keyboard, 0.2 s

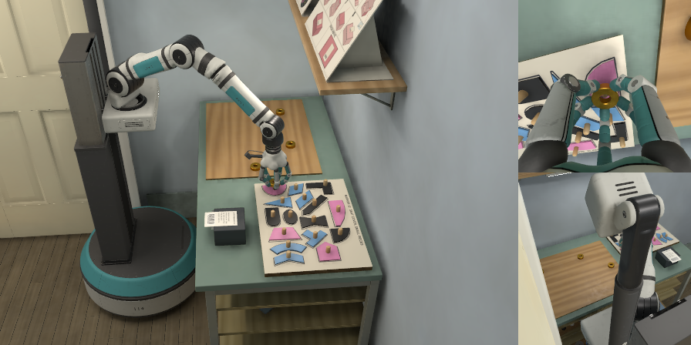R 50 1292 1659, 4 100 1, 89 -4 46, 37, tips 0 -25 146, 25 -8 147, 16 22 146, -16 22 146, -25 -8 147. Base. Camera 1353, 0 60 80, 100 1 0

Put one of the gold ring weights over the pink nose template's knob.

> f12 x15
